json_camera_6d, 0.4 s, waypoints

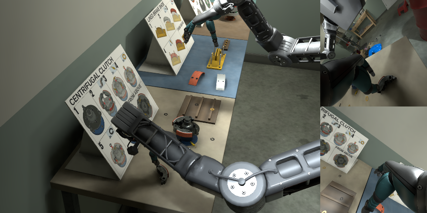R 157 -247 1376, -1 84 55, -94 -19 28, 96, tips 15 -12 123, 21 106 124, 4 106 125, -13 107 122. L 13 169 1111, -4 69 72, -99 8 -13, 15, tips 15 -25 125, 15 -69 125, 6 -43 74, -10 -40 66. Base. Camera 802, 1 -84 -55
{"right": {"position": [0.157, -0.247, 1.376], "rotation": [-0.337, 0.512, -0.790, -0.942, -0.189, 0.279], "gripper": 0.096, "thumb": [0.015, -0.012, 0.123], "index": [0.021, 0.106, 0.124], "middle": [0.004, 0.106, 0.125], "ring": [-0.013, 0.107, 0.122]}, "left": {"position": [0.013, 0.169, 1.111], "rotation": [0.153, 0.720, -0.677, -0.987, 0.084, -0.133], "gripper": 0.015, "thumb": [0.015, -0.025, 0.125], "index": [0.015, -0.069, 0.125], "middle": [0.006, -0.043, 0.074], "ring": [-0.010, -0.040, 0.066]}, "base": [0.000, 0.000, 0.000]}

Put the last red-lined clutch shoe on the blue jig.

{"right": {"position": [0.157, -0.247, 1.376], "rotation": [-0.337, 0.512, -0.790, -0.942, -0.189, 0.279], "gripper": 0.096, "thumb": [0.015, -0.012, 0.123], "index": [0.021, 0.106, 0.124], "middle": [0.004, 0.106, 0.125], "ring": [-0.013, 0.107, 0.122]}, "left": {"position": [0.017, 0.197, 1.113], "rotation": [0.160, 0.722, -0.674, -0.986, 0.083, -0.146], "gripper": 0.016, "thumb": [0.016, -0.026, 0.124], "index": [0.015, -0.068, 0.125], "middle": [0.006, -0.043, 0.074], "ring": [-0.010, -0.041, 0.065]}, "base": [0.000, 0.000, 0.000]}
